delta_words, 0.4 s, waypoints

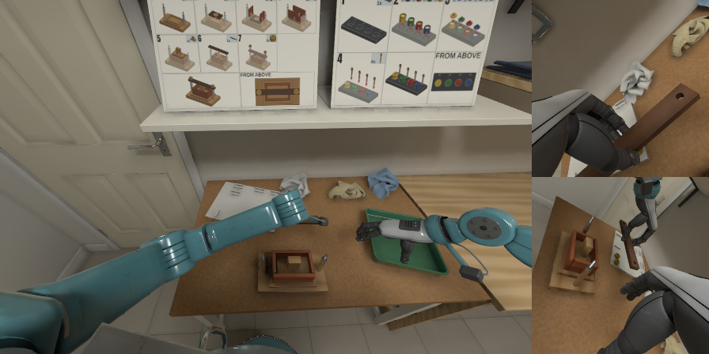R 329 494 231, 0 100 0, -81 0 58, 96, tips 15 -12 123, 21 106 124, 4 106 125. L 69 515 344, 0 100 0, -1 0 -100, 23, tips 16 -27 126, 21 -66 126, 4 -65 125. Base. Head 11 43. Camera 686, 0 68 73, 100 0 0

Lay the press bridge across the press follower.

R right 0 L right 18 up 6 near 62 ccw 1 close 15t500487497i499507498m500506498 B500500500
